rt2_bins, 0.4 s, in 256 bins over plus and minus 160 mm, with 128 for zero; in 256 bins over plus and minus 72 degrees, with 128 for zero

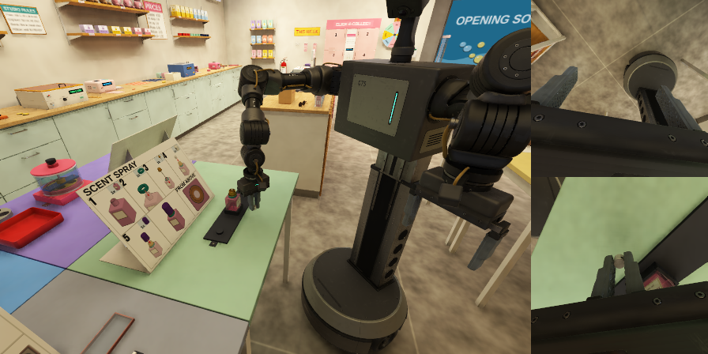R 539 -105 53, 1 0 -100, 99 17 1, 14. L 399 422 275, 0 0 -100, 0 -100 0, 110. Base. Camera 824 572 592, -38 -78 -49, -89 45 -1

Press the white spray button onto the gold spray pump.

0 158 95 186 128 128 128 255 128 128 128 128 128 128 0 128 128 128
